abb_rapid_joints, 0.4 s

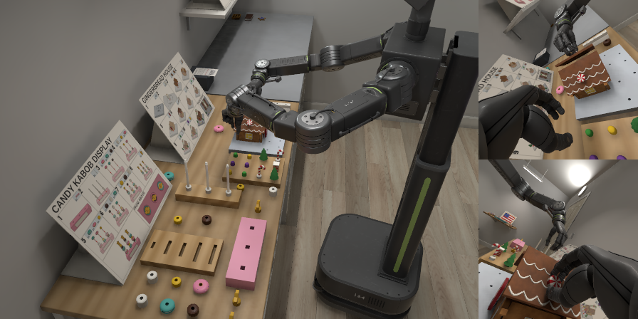R joints 60 7 -55 34 128 -73 -84, 587 43 125, -18 63 -75, 9 77 63, 15, tips 13 27 104, 20 54 105, 5 54 104, -8 35 48, -18 35 43. L joints 74 62 -79 91 98 -53 -27, 559 273 160, 0 0 -100, -64 77 0, 30, tips 12 -18 104, 20 -60 105, 5 -60 105, -8 -34 56, -18 -33 50. Torso joints 737. Base. Camera 37 1373 969, 33 -71 -62, -91 -41 -1
T_ROB_R: MoveAbsJ [60.4,7.1,-54.7,34.2,128.3,-73.2,-84.1], vmax, fine, tool0;
T_ROB_R: g_MoveTo 14.6;
T_ROB_R: Set_thumb [13.1,26.9,103.7];
T_ROB_R: Set_index [19.9,53.8,104.9];
T_ROB_R: Set_middle [5.4,54.3,104.3];
T_ROB_R: Set_ring [-8.2,34.7,47.6];
T_ROB_R: Set_little [-18.3,34.8,43.4];
T_ROB_L: MoveAbsJ [74.2,62.3,-78.9,91.5,98.3,-53.0,-26.9], vmax, fine, tool0;
T_ROB_L: g_MoveTo 29.9;
T_ROB_L: Set_thumb [12.3,-17.9,104.2];
T_ROB_L: Set_index [19.8,-60.3,105.4];
T_ROB_L: Set_middle [5.4,-60.4,105.3];
T_ROB_L: Set_ring [-8.4,-33.5,55.7];
T_ROB_L: Set_little [-18.1,-33.0,50.3];
Set_torso [737.2];
Set_base [0.0,0.0,0.0];

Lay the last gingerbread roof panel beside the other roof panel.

T_ROB_R: MoveAbsJ [60.6,5.1,-54.4,29.7,128.1,-74.5,-86.9], vmax, fine, tool0;
T_ROB_R: g_MoveTo 0.4;
T_ROB_R: Set_thumb [14.1,41.0,99.0];
T_ROB_R: Set_index [18.7,46.2,102.7];
T_ROB_R: Set_middle [5.1,47.4,101.4];
T_ROB_R: Set_ring [-8.3,34.8,47.4];
T_ROB_R: Set_little [-17.8,34.1,44.0];
T_ROB_L: g_MoveTo 30.2;
T_ROB_L: Set_thumb [12.2,-17.9,104.1];
T_ROB_L: Set_index [19.7,-60.6,105.5];
T_ROB_L: Set_middle [5.4,-60.3,105.4];
T_ROB_L: Set_ring [-8.4,-33.5,55.9];
T_ROB_L: Set_little [-17.8,-33.2,49.8];
Set_base [0.0,0.2,0.0];
